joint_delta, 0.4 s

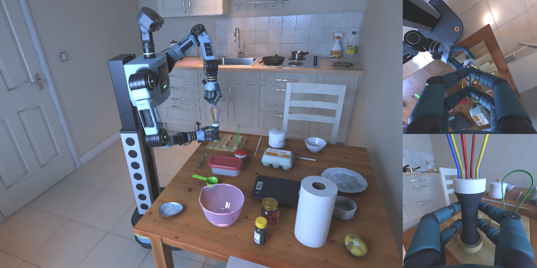R joints 8 13 -82 79 86 58 27, 381 78 70, 92 39 0, 39 -92 0, 21, tips 18 -19 130, 19 18 130, -19 18 130, -19 -19 130. L joints 128 28 -128 122 -68 60 119, 370 92 260, 0 0 -100, 73 68 0, 0, tips 19 4 129, 19 -7 128, -19 -4 126, -19 4 126. Torso joints 733. Base. Camera 512 -1350 788, -14 88 -45, 99 12 -7

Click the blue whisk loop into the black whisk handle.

R501499500498500499501485t500530484i501457468m501457469r501544468 L485493488497482484506500t500491496i500514492m500512492r500488492 B500500500
